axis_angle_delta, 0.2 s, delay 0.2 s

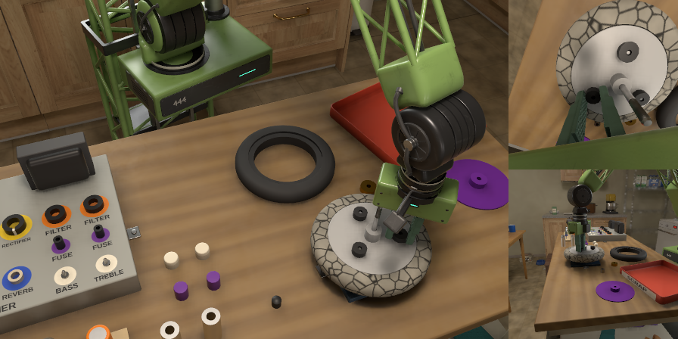R 836 -16 68, 0 0 -100, -82 -57 0, 22. Base. Camera 1106 -507 769, -55 40 -73, 58 81 0

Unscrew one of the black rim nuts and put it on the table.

position: 0.0 0.0 0.1; rotation: 0.00 0.00 1.00 37.0; gripper: 0.0
base: 0.0 0.0 0.0
